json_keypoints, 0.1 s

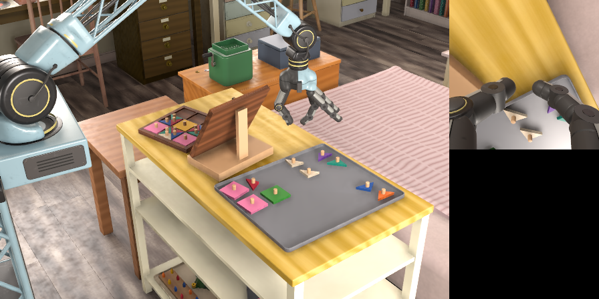R 854 75 99, 0 0 -100, 89 -45 0, 21, tips 0 -23 176, 30 126 156, 0 21 179, -30 126 156. Base. Camera -34 -1352 983, 35 79 -51, 90 -43 -4
{"arm": {"points": [854.0, 74.7, 219.0, 836.1, 84.4, 99.0, 872.4, 65.9, 99.1], "thumb": [0.0, -23.3, 175.9], "index": [30.3, 125.8, 156.0], "middle": [0.0, 20.8, 178.5], "ring": [-30.3, 125.9, 155.9]}, "base": [0.0, 0.0, 0.000]}

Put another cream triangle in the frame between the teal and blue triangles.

{"arm": {"points": [835.0, 31.3, 210.0, 820.3, 44.0, 90.0, 850.9, 18.2, 90.1], "thumb": [0.0, -23.2, 176.1], "index": [30.3, 127.6, 154.1], "middle": [0.0, 21.0, 178.5], "ring": [-30.3, 128.3, 153.2]}, "base": [-0.1, 0.0, 0.000]}
